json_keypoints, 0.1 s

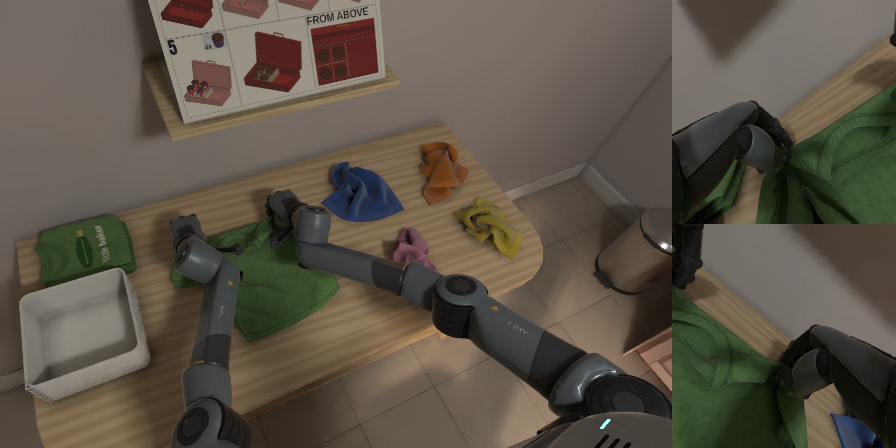R 813 -29 807, 26 2 -97, 96 4 26, 1, tips 18 44 121, 25 61 125, 6 61 125, -13 54 121. L 828 182 811, 28 0 -96, -96 0 -28, 0, tips 16 -44 121, 24 -57 124, 6 -56 124, -13 -53 121. Base. Camera 175 228 1757, 48 -33 -81, -45 -89 10
{"right": {"points": [782.1, -31.4, 923.3, 803.2, -28.9, 804.7, 823.4, -28.1, 810.1], "thumb": [18.2, 43.8, 120.6], "index": [24.8, 61.4, 125.0], "middle": [5.6, 61.0, 125.0], "ring": [-13.2, 54.3, 121.1]}, "left": {"points": [794.4, 182.0, 926.0, 818.2, 181.5, 807.9, 837.4, 181.5, 813.5], "thumb": [16.4, -43.9, 121.4], "index": [24.4, -57.0, 124.4], "middle": [5.6, -56.2, 124.4], "ring": [-13.1, -53.1, 121.3]}, "base": [0.0, 0.0, 0.000]}

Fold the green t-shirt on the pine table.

{"right": {"points": [782.6, -31.3, 923.4, 806.5, -28.7, 805.4, 825.7, -27.9, 811.0], "thumb": [17.2, 35.2, 122.1], "index": [24.8, 60.4, 124.0], "middle": [5.6, 62.0, 124.0], "ring": [-13.7, 62.4, 121.2]}, "left": {"points": [795.2, 182.8, 925.7, 816.7, 182.7, 806.8, 844.8, 182.8, 815.5], "thumb": [16.9, -30.7, 123.4], "index": [24.9, -62.0, 124.4], "middle": [5.6, -62.3, 124.3], "ring": [-14.1, -60.8, 120.8]}}
